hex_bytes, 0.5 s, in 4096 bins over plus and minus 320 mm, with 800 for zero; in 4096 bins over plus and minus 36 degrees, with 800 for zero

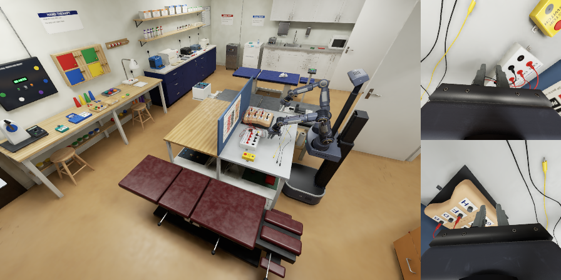R 845 1096 1856, -27 96 -2, 54 13 -83, 23. L 572 1096 1329, -16 97 19, -99 -15 -6, 23. Base. Camera 1270, -1 64 77, 100 2 0

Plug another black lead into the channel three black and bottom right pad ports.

9CE8B18177FEBD95E8CB0A3972B8107F8BF4A50CB3800800800
